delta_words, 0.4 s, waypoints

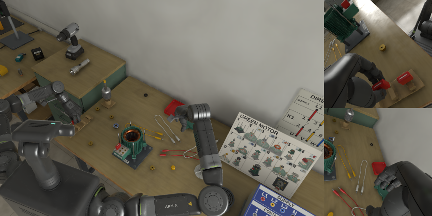R 129 874 678, 0 100 0, -27 0 96, 44, tips 15 17 124, 21 76 125, 4 76 125, -12 77 121, -28 79 109. L -453 1152 894, 0 100 0, -82 0 58, 8, tips 15 -35 124, 24 -59 125, 6 -59 125, -10 -41 57, -22 -41 52. Base. Camera 1225, 4 75 66, 100 -5 0

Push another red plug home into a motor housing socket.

R right 1 near 1 tipaway 0 close 1t500499500i500500500m500501500r500499500l500500500 L up 8 tipaway 0 close 8t502487496i499507498m499507497r500497498l500499498 B500500500
